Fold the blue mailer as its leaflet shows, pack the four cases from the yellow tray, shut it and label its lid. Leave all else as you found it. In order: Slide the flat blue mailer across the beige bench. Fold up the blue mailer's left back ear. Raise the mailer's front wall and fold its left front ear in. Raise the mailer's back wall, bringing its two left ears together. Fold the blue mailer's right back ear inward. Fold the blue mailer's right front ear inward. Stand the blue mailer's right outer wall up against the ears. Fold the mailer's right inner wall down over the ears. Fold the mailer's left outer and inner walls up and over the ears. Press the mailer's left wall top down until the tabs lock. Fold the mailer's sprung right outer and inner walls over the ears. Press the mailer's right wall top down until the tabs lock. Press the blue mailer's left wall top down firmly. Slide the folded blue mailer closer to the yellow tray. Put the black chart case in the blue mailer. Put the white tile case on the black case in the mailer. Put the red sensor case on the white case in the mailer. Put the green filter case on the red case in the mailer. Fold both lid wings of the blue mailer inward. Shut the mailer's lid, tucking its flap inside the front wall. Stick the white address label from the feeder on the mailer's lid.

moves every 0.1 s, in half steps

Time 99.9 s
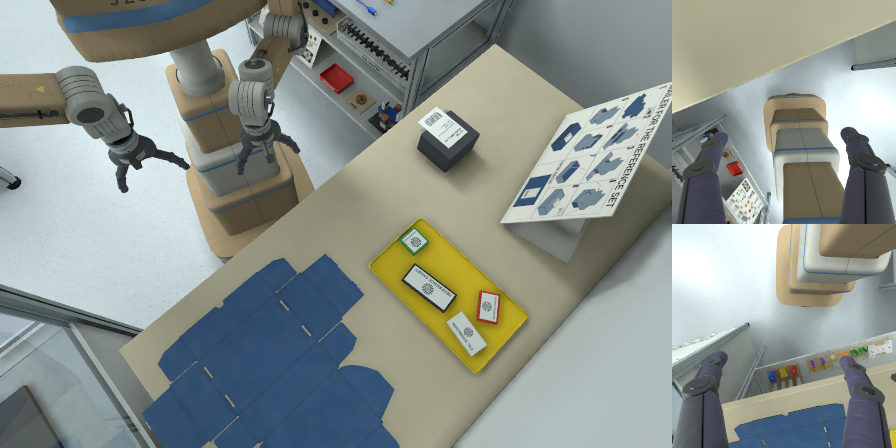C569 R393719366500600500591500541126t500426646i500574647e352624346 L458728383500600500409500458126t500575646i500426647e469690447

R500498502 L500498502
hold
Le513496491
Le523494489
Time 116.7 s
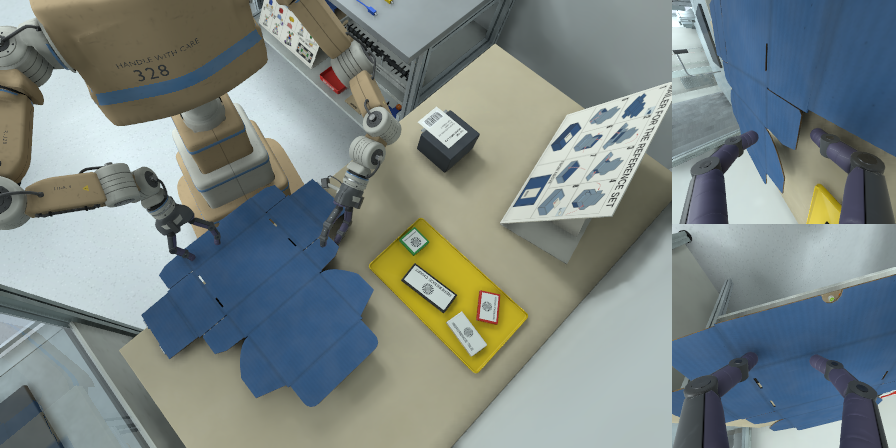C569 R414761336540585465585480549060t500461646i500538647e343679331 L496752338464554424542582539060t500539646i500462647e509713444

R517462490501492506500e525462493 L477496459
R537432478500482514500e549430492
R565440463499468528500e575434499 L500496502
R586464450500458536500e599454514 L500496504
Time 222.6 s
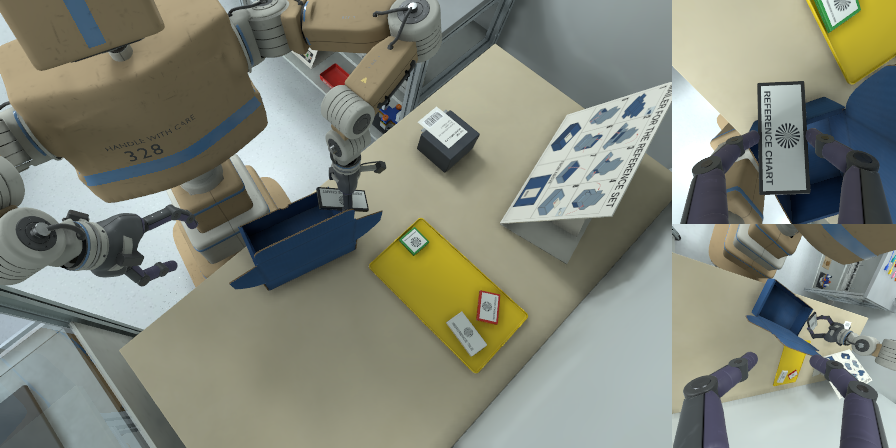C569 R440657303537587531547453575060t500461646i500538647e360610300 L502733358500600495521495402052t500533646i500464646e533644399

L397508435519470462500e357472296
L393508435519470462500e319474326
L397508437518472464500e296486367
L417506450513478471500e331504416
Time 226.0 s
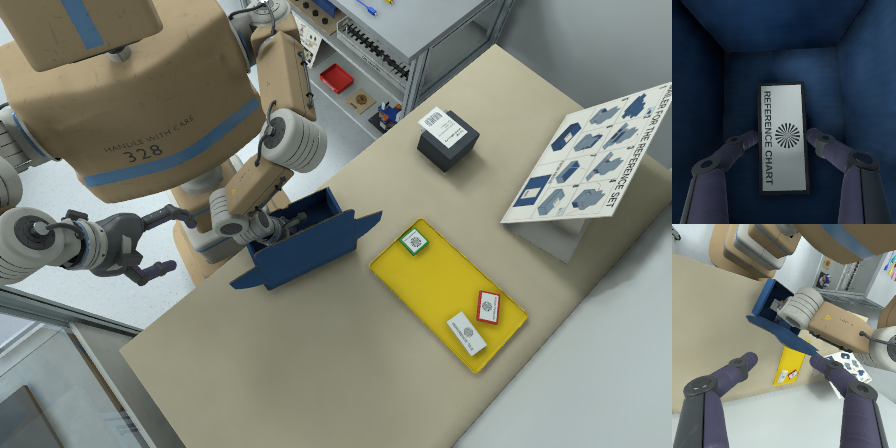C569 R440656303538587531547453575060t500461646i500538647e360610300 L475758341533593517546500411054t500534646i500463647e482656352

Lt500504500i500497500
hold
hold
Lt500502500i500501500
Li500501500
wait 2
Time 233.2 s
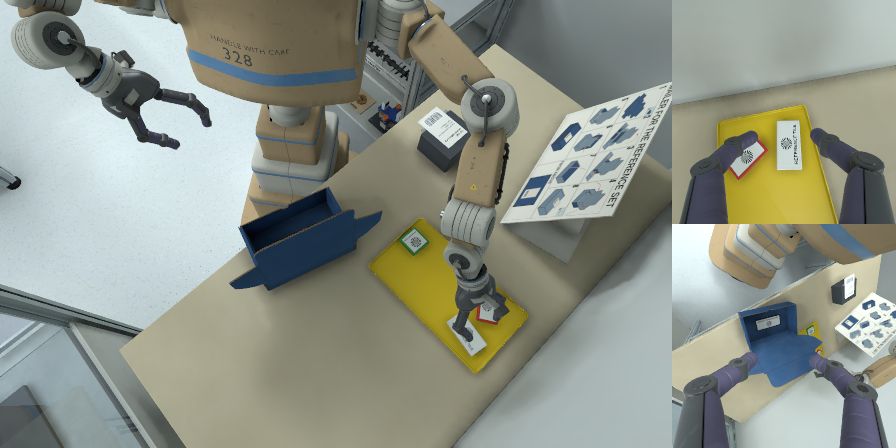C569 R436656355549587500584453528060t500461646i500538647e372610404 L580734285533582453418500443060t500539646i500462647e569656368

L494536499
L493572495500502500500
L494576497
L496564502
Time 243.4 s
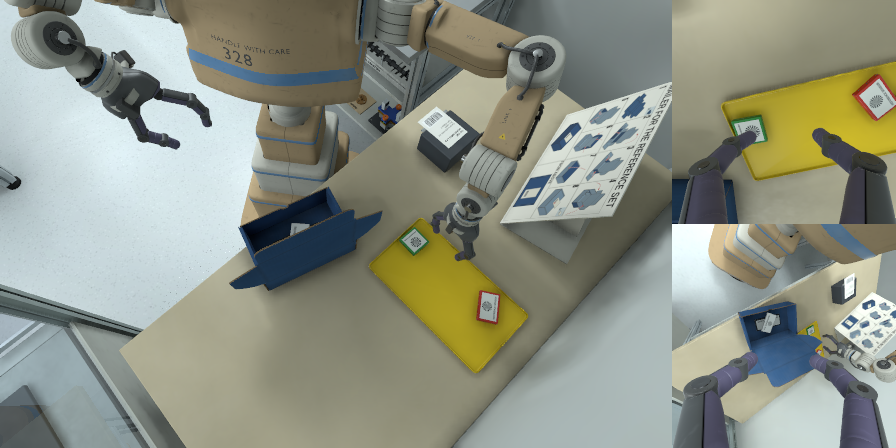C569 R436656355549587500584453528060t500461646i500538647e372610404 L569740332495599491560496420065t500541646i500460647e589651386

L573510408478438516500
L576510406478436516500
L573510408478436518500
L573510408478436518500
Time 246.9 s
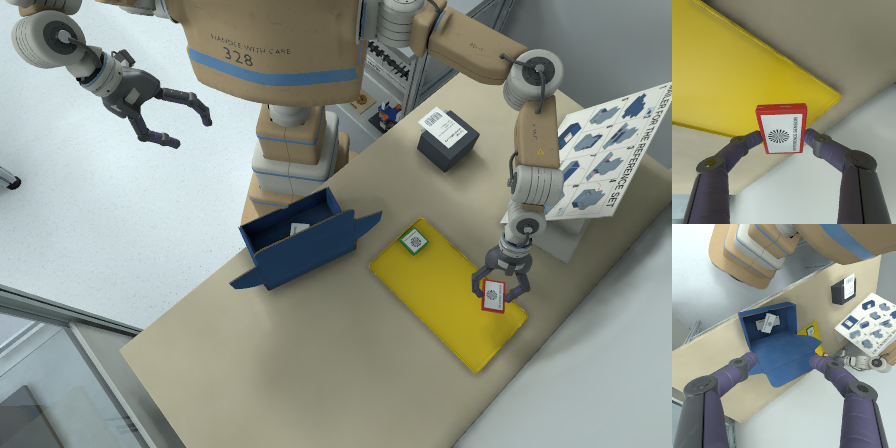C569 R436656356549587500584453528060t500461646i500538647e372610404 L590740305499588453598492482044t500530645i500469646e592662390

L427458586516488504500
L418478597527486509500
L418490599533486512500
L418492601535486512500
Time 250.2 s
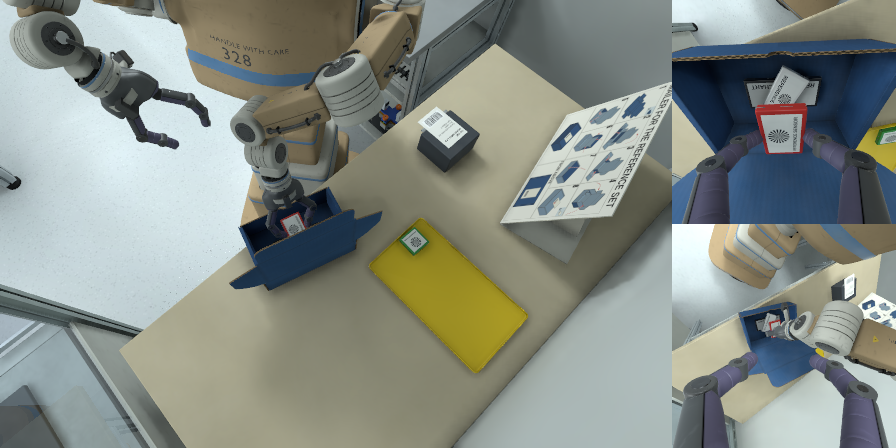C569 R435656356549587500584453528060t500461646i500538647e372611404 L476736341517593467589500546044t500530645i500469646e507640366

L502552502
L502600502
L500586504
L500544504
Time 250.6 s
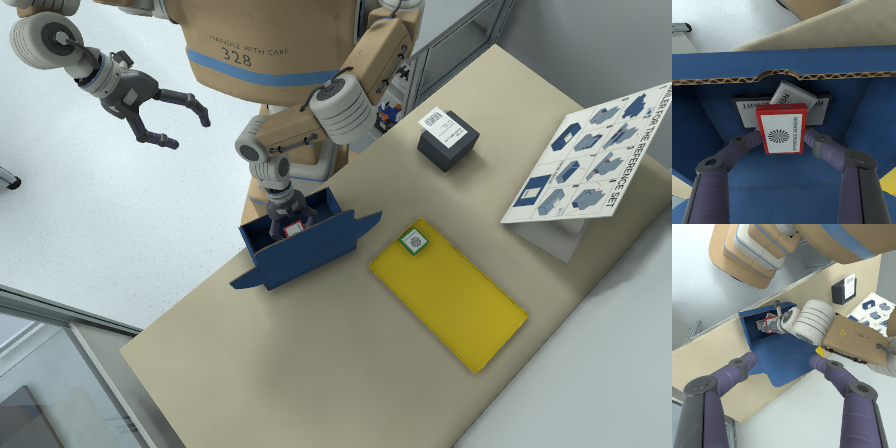C569 R435657355549587500584453528060t500461646i500538647e372611404 L476749341518593467589499546044t500530645i500469646e504651364

L502516504
hold
hold
hold
Lt500492498i500514497
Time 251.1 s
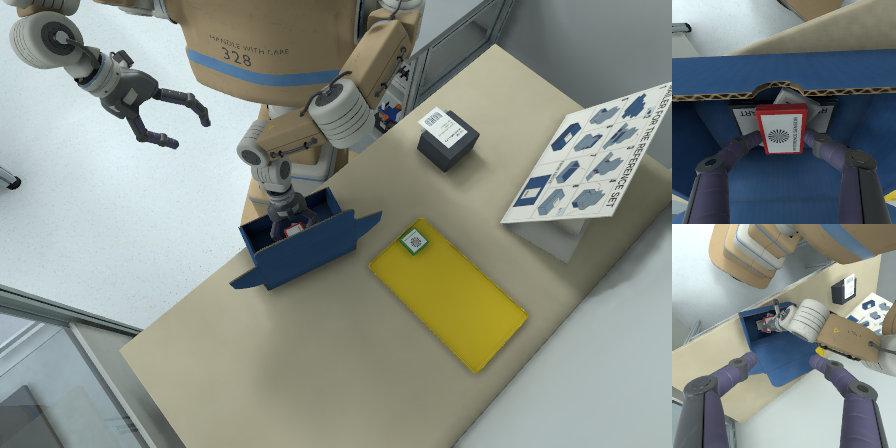C569 R435656355549587500584453528060t500461646i500538647e372611404 L476753342517593467589500546044t500530645i500469646e504653364

Lt500501500i500501500
Lt500502500i500498500
Lt500503500i500496500
Lt500510500i500490500
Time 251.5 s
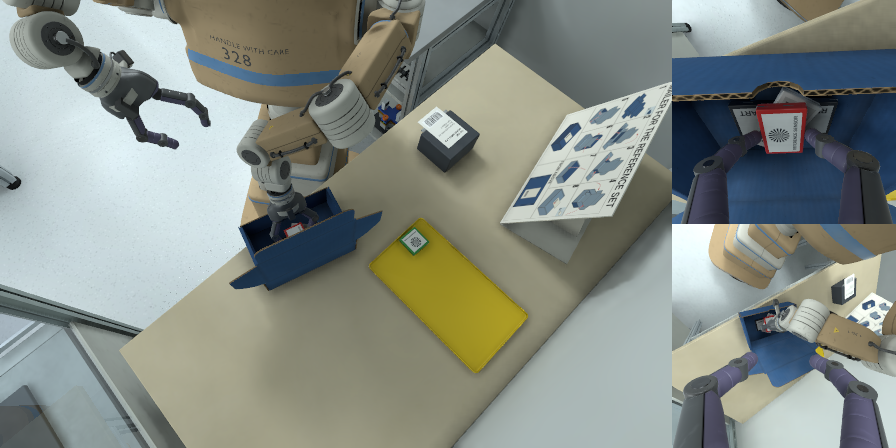C569 R435656356549587500584453528060t500461646i500538647e372611404 L476753342517593467589500546051t500533646i500466646e504653364

Lt500513500i500487500
Lt500510500i500491500
Lt500504500i500496500
hold
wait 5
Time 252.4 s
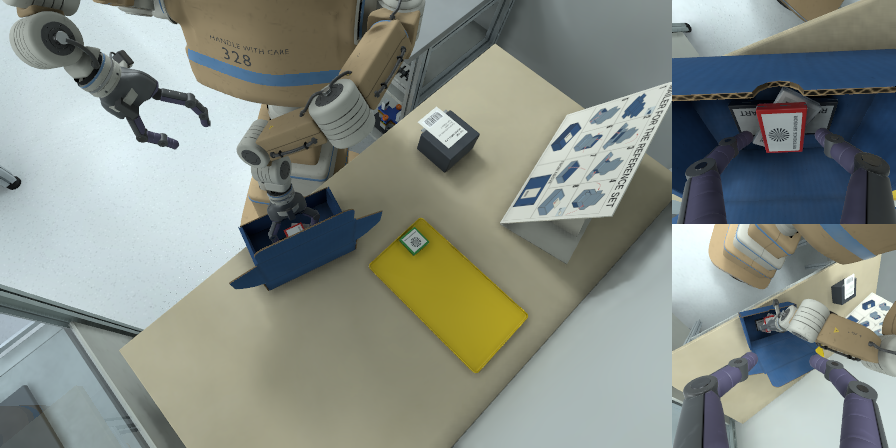C569 R435656356549587500584453528060t500461646i500538647e372611404 L476753342517593467589500546072t500545646i500456647e504653364

L502468502
L502414502e513436508
L525398513506500503500e544420503
L565426532515496506500e592438489
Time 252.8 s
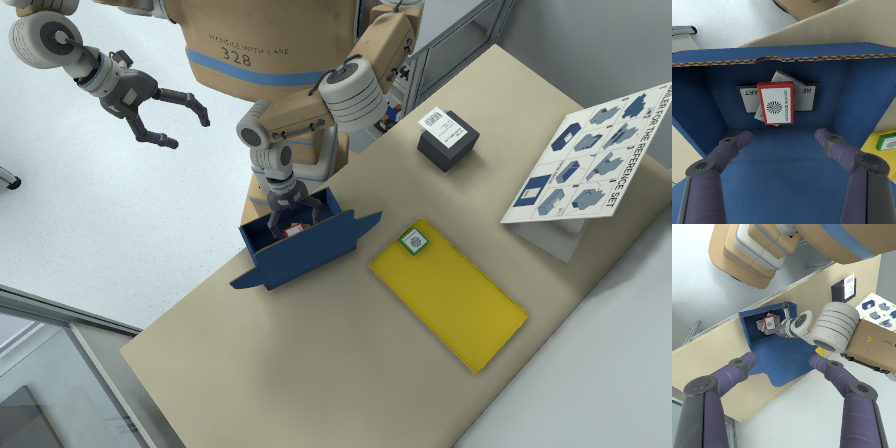C569 R435656356549587500584453528060t500461646i500538647e372610404 L480737344516594470589500546072t500544646i500456647e509642365

L595460547525494511500e627464483
L611482553529494513500e647484487
L618494558531494514500e655498500
L618496560533492512500e655508516
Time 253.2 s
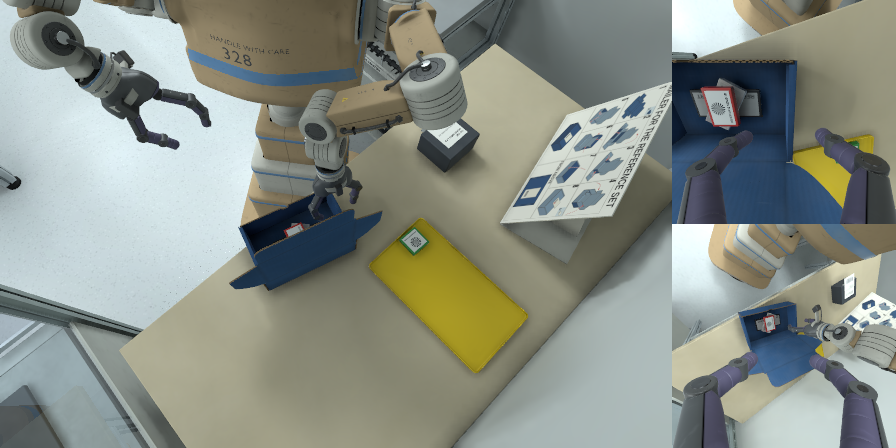C569 R436656355549587500584453528060t500461646i500538647e372610404 L500734354508599487587500550072t500544646i500456647e540636363

L618498560533492512500e655516534
L618498560533494512500e651520552
L619502546529492511500e635530564
L616508520521490509500e613534568
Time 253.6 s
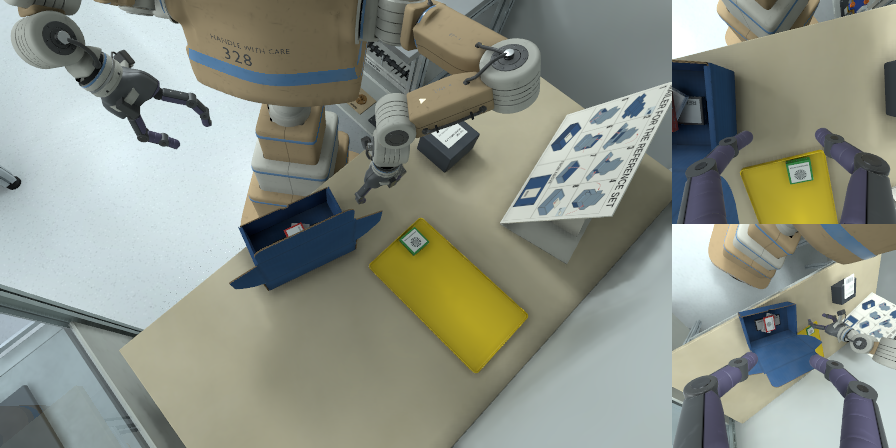C569 R436656356549587500584453528060t500461646i500538647e372611404 L529734366497599511584497555072t500544646i500456647e573641374

L607518480509486505500e576534553
L582528433494486497500e526524517
L566534405485486490500e499516492
L557534396479486489500e488520482
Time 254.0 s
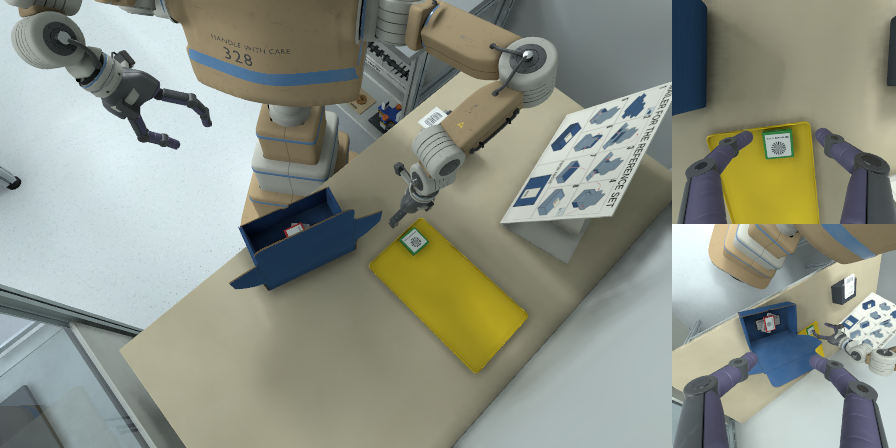C569 R436656355549587500584453528060t500461646i500538647e372611404 L545740354496600508578498562072t500544646i500456647e583646381

L544526417481488492500e492526485
L521510462e497522492
L505500493e496508496
hold
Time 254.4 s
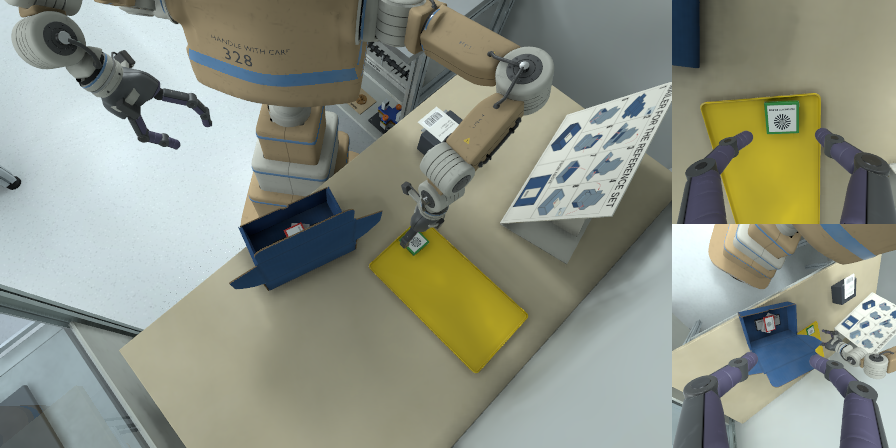C569 R436656355549587500584453528060t500461646i500538647e372611404 L551744343499600501575500566072t500544646i500456647e582650380

hold
L496524502t500501500
L498550502
L500554502e493540487
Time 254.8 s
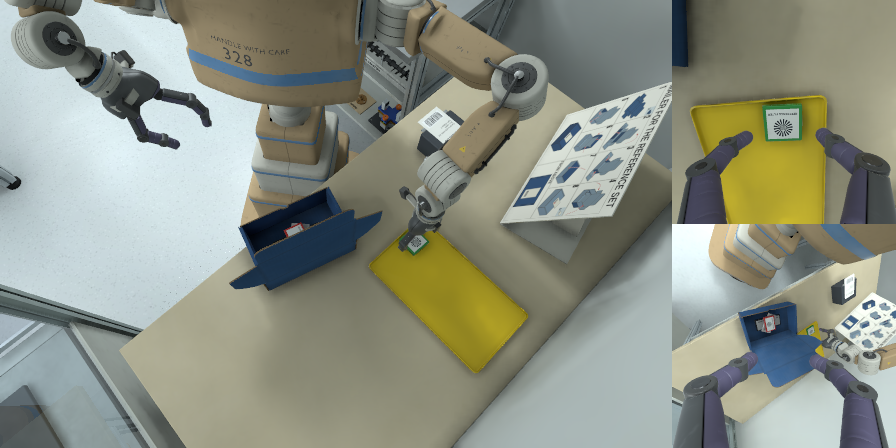C569 R436656355549587500584453528060t500461646i500538647e372611404 L551751343500600500575500566073t500545646i500456647e582653378

L500548502e493536489
L500536504e495526493
Re504500498 L498522504498502500500
hold
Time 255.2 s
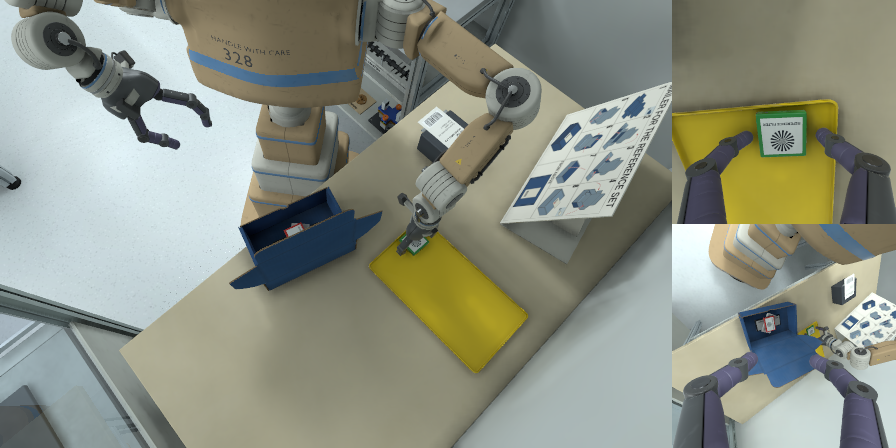C569 R436656355549587500584453528060t500461646i500538647e373611404 L551759343500600500576500566073t500545646i500456647e581659377

hold
hold
L500498502
Lt500494500i500506500
Lt500488500i500512500
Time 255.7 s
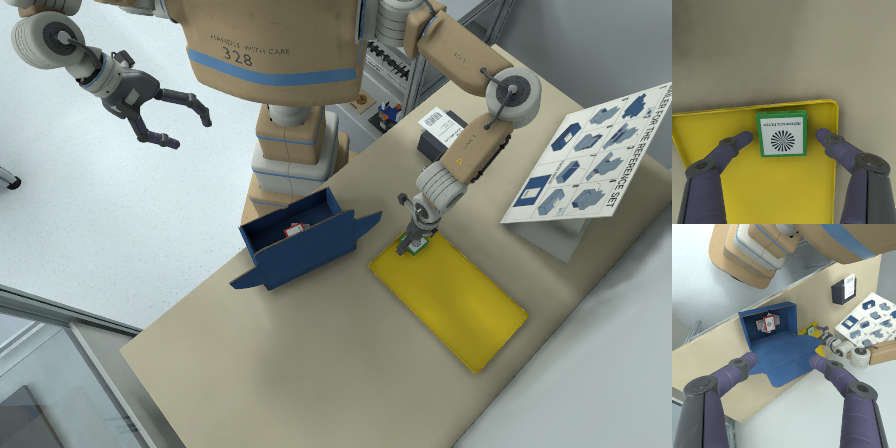C569 R436656355549587500584453528060t500461646i500538647e372610404 L551759343500600500576501565071t500544646i500456647e581658377

Lt500488500i500512500
Lt500489500i500512500
Lt500498500i500504500
Lt500493499i500513498
Lt500487496i500523494
Lt500484496i500526493
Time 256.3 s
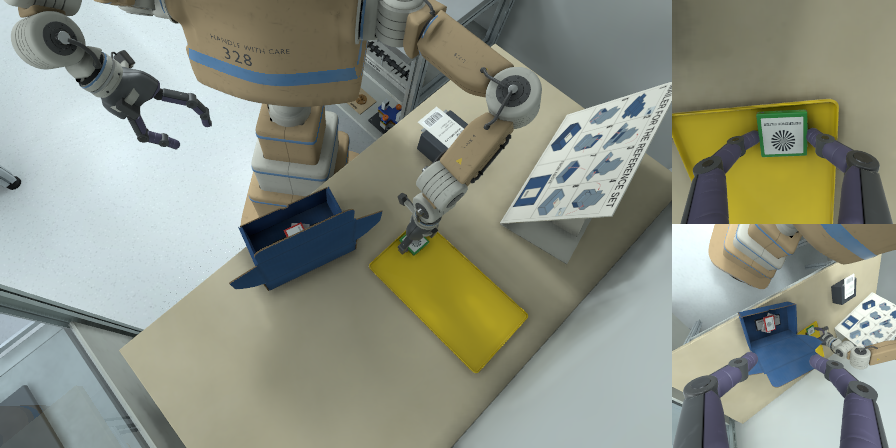C569 R436656355549587500584453528060t500461646i500538647e372610404 L551759343500600500575501566050t500533646i500466646e581658377

Lt500482495i500526493
hold
hold
Lt500483496
hold
hold
L496498504
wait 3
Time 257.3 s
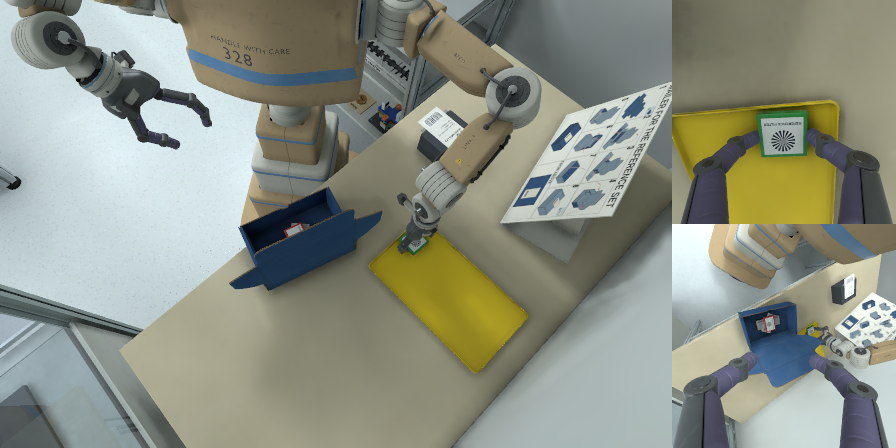C569 R436656355549587500584453528060t500461646i500538647e372610404 L551759343500600500575501566050t500533646i500466646e581658377

L500486502
L500468502500500504500
L501432506489500529500
L498402516480500550500
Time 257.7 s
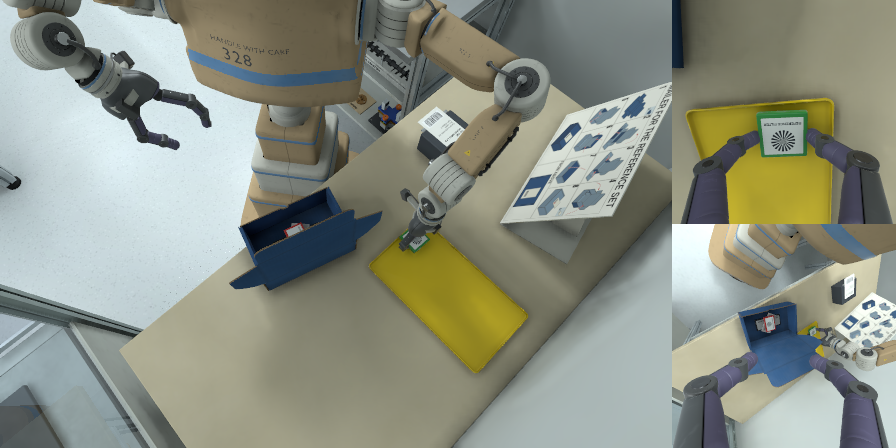C569 R436657355549587500584453528060t500461646i500538647e372610404 L551754343495600498575505565050t500533646i500466646e587656384

L483406544491504539500
L461430576508510515500
L441454594523516493500
L430472596533518478500
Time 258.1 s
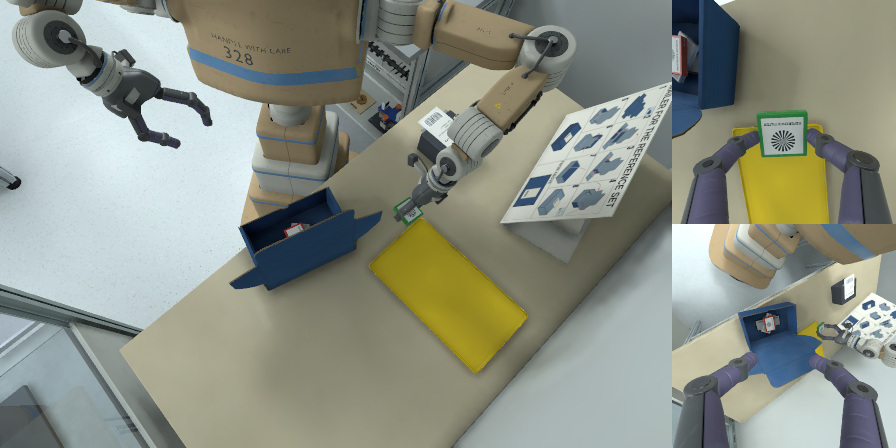C569 R436656356548587500584454528060t500461646i500538647e372610404 L545737354474596496575523562050t500533646i500466646e595655395

L411482572527518473500
L393490538517516476500e385456386
L384496494506512485500e373466398
L384500462497508492500e375482419
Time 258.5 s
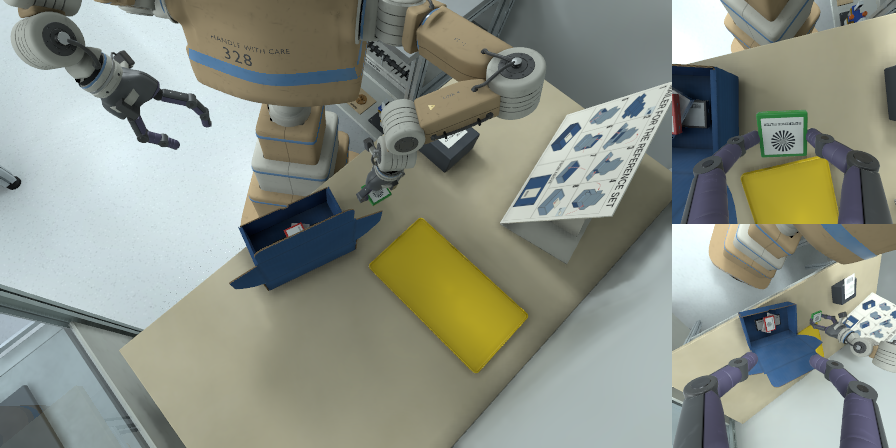C569 R436657355549587500584453528060t500461646i500538647e372610404 L522734365494599514584498553050t500533646i500466646e573646373

L383500448492506497500e380494438
L384500444488506499500e377494453
L386502444488506499500
L384500442488506497500
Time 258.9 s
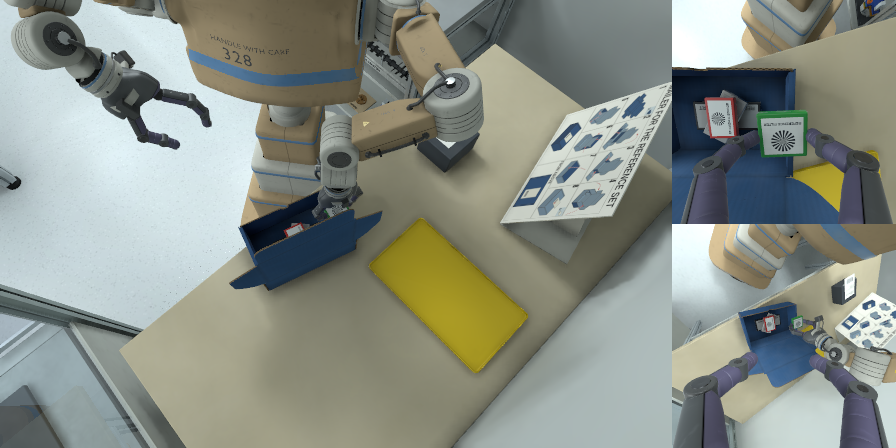C569 R436657355549587500584453528060t500461646i500538647e372610404 L500735354497600509587498550050t500533646i500466646e546644362

L384500442486506496500
L393502447486506498500
L435500468
L477498489
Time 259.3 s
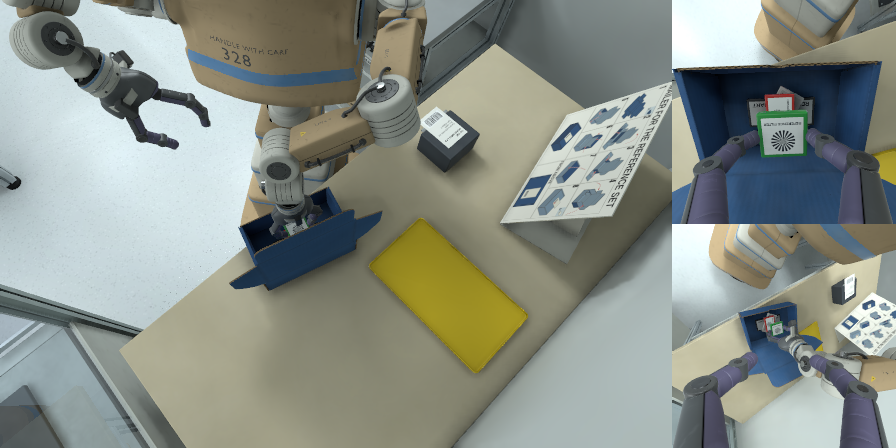C569 R435656355549587500584453528060t500461646i500538647e372610404 L477736342500600501589499546050t500533646i500466646e522646361

hold
hold
hold
hold
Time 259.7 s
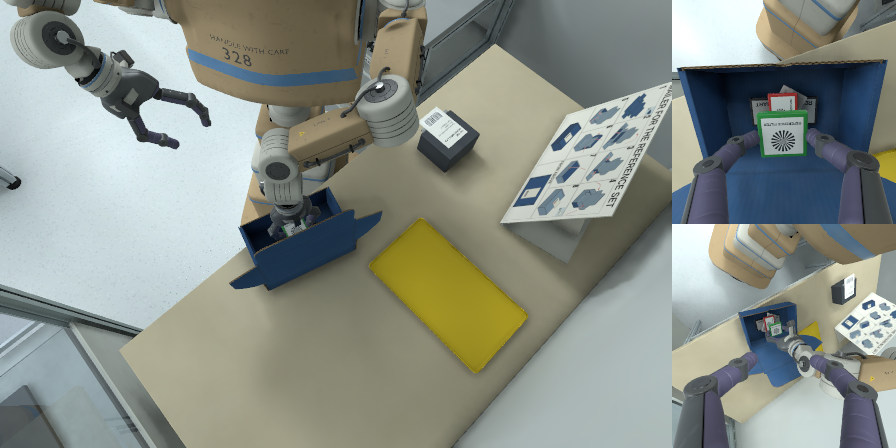C569 R436656356549587500584453528060t500461646i500538647e372610404 L476736341500600500589500546050t500533646i500466646e522646360

hold
L502498500
hold
hold
hold
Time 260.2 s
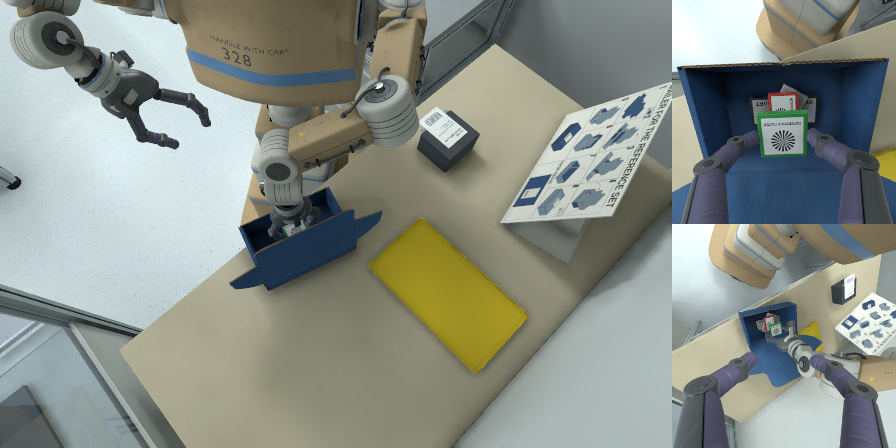C569 R436656355549587500584453528060t500461646i500538647e372610404 L476736340500600500589500546050t500533646i500466646e523646360

L501540506
L499578506
L500564504e484540496
L502536504
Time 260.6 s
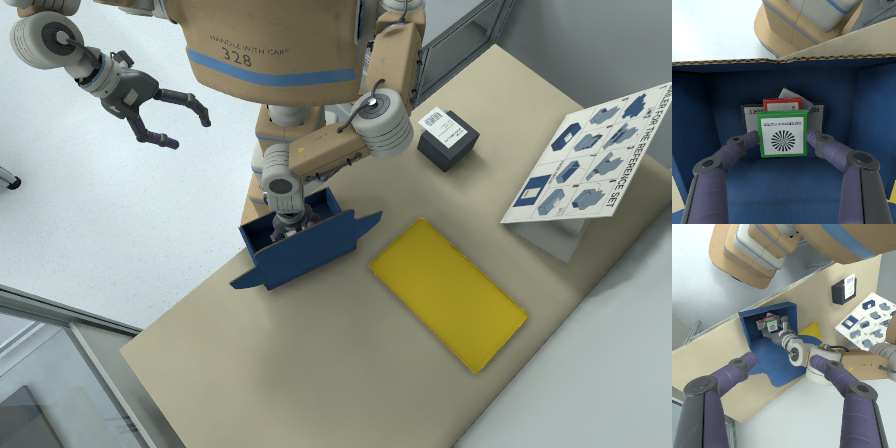C569 R436656355549587500584453528060t500461646i500538647e372610404 L476747341500600501589500546050t500533646i500466646e521653359

L502514504
hold
hold
hold
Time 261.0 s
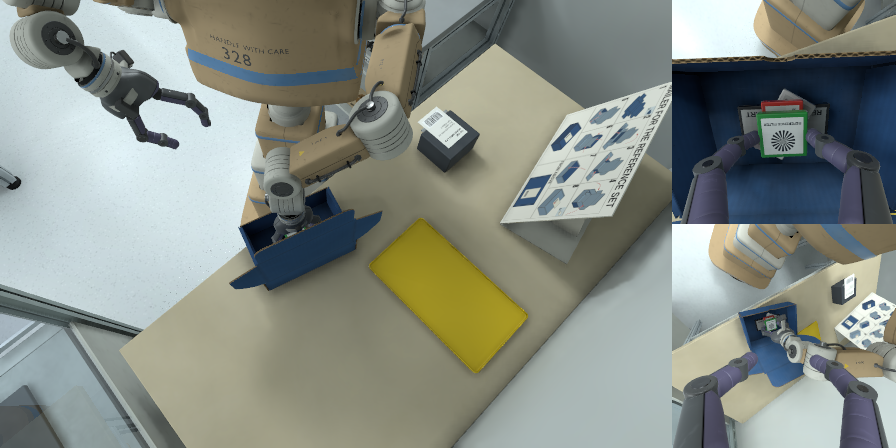C569 R436656356549587500584453528060t500461646i500538647e372610404 L476750341500600500589500546050t500533646i500466646e521654359

R461532491500498500500 Lt500491498i500513498
R420564480 Lt500501500i500501500
R404576475500496500500 Lt500502500i500498500
R406574475500496500500 Lt500504500i500496500
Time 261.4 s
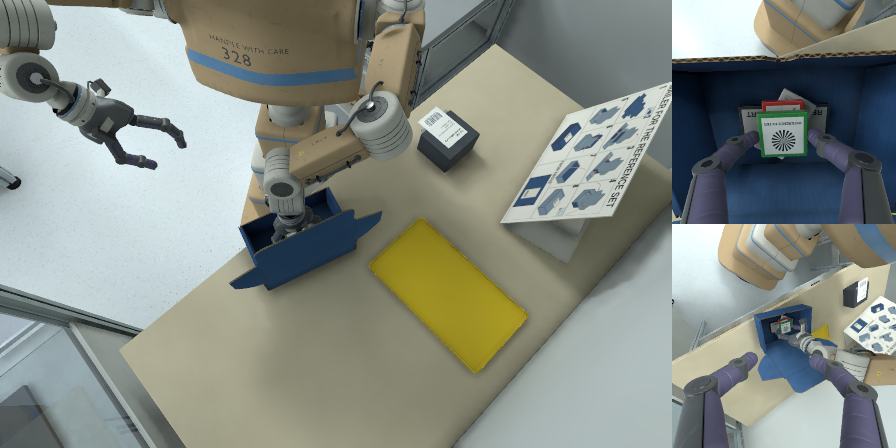C569 R419670350549587501583453530060t500461646i500538647e363616403 L476750341500600500589500546054t500535646i500464646e521654359

R406576477500496500500 Lt500506500i500494500
R408574477 L504488502
R408574475498498502500 L504448502500502500500i500498500
R408574475500496502500 L504408504500506502500
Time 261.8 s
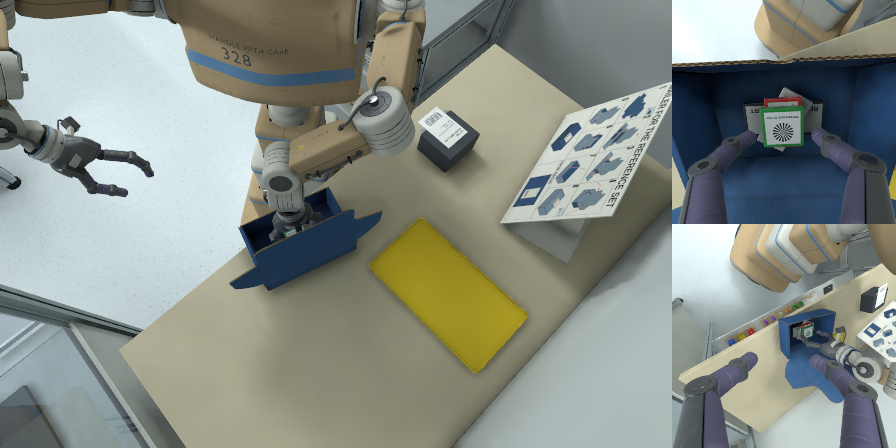C569 R398687344550587502582452532060t500461646i500538647e354624401 L476742341499600500589501545064t500540646i500459646e522651359

R408574477500496502500 L512396518496528514500
R416568478 L523406529495552526500
R451540488 L528418536494566532500e611452519
L530424538496572534500e610464527
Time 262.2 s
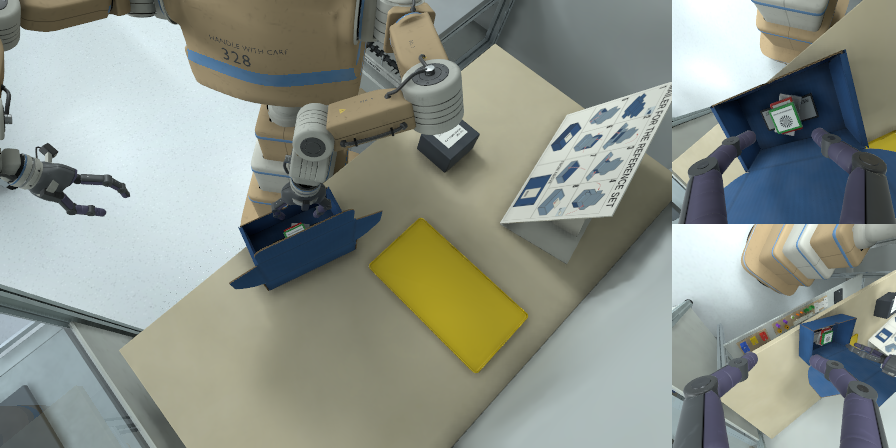C569 R383699340550587503581452534060t500461646i500538647e354631398 L480723347480598499598520507064t500541646i500459646e540639362

L528426538496574534500e607484529
R504496502500500502500 L526428537494572536500e595498531
L526430535494572536500e585500534
L524436533496568532500e563500532
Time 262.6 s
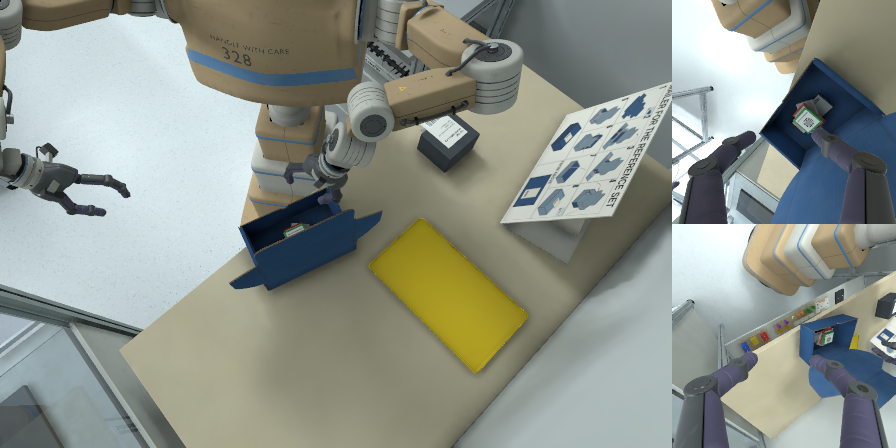C569 R383699340549587504582453534060t500461646i500538647e354631397 L485707355458590511579542456064t500541646i500459646e563636370

L514458522497544522500
L505484509
hold
hold
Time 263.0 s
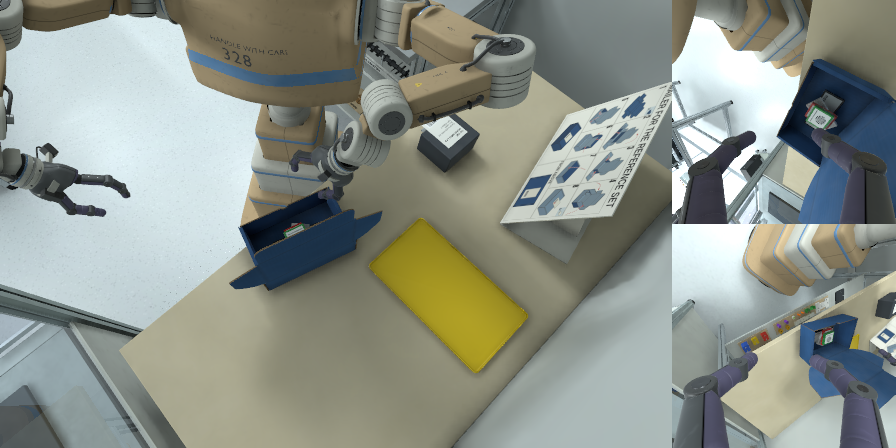C569 R383699340549587503582453534060t500461646i500538647e354631397 L486704356454587516570547446064t500541646i500460646e568636373

L500498504500502500500
hold
hold
R504496502
hold
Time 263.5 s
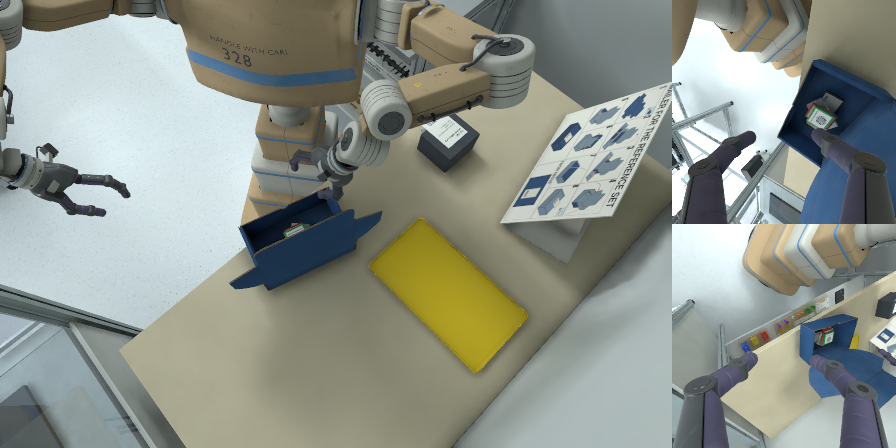C569 R384699340549587503582453534060t500461646i500538647e354631397 L486704357454587516569547445064t500541646i500460646e567636373

hold
R502498504
hold
B500499503
B501497512
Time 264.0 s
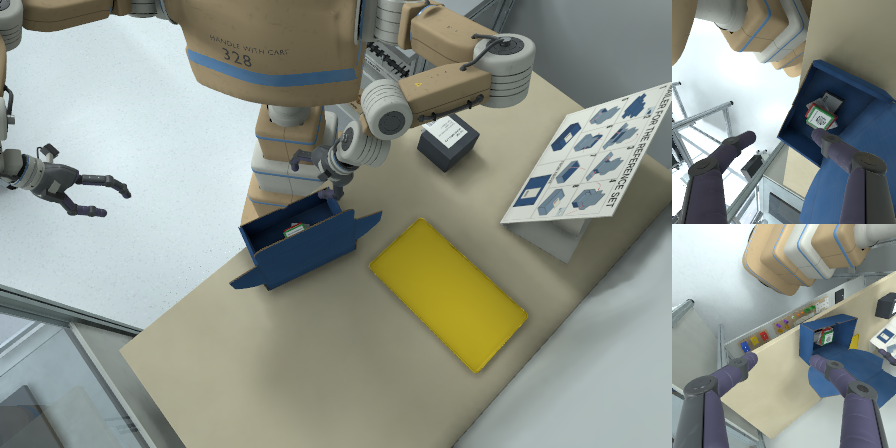C569 R384699339549587504581453534060t500461646i500538647e354631397 L486704357454587516570547446064t500541646i500460646e568636373

B502494525
B503491537
B504488549
L500498502 B505486558
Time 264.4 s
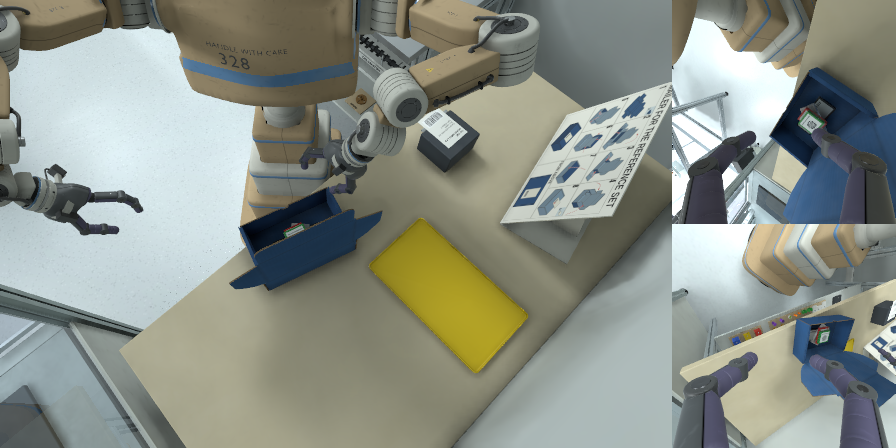C569 R394699329548587510576453544060t500461646i500538647e357631385 L493704359452587510576547455064t500541646i500460646e571636384

B506484567
B506483573
B506483574
B507483575
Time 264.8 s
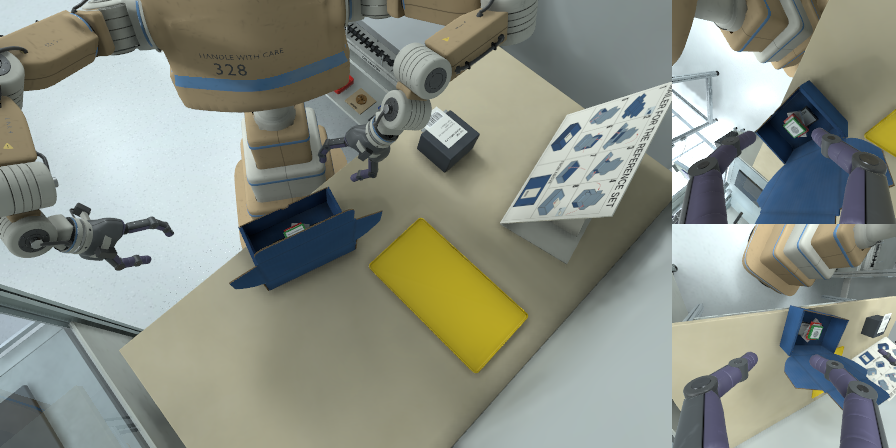C569 R414699315545587520565453560060t500461646i500538647e365631362 L504704366451587499584547473064t500541646i500460646e574636407

B507483573
B506484568
B505485560
B504488550
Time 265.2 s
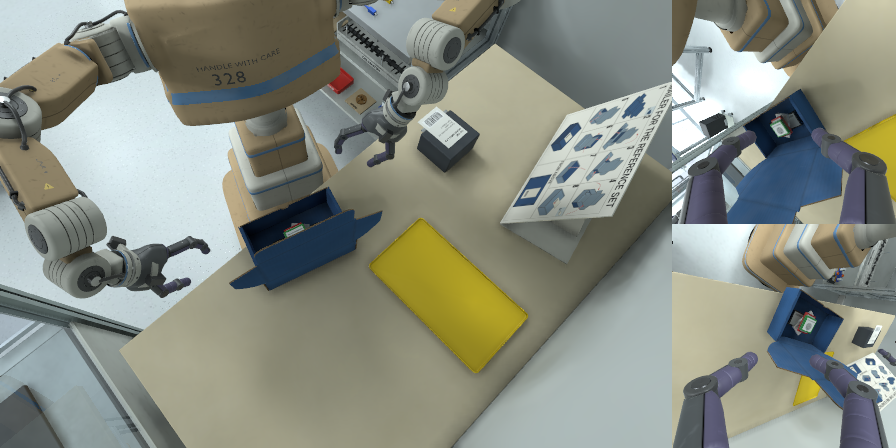C569 R434699306540587529552453572060t500461646i500538647e377631341 L512704373452587489588547490064t500541646i500460646e573636428

B503491540
B502494527
B501496514
hold
